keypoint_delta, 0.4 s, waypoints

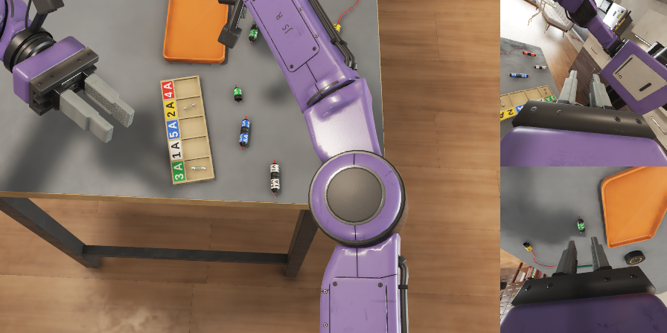R 8 717 546, 5 95 31, -99 0 16, 28. L -170 610 296, 77 11 -63, -55 -36 -75, 27. Camera 769, 0 93 36, 100 0 0

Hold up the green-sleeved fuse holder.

R500500500 L502501500499498499498503498
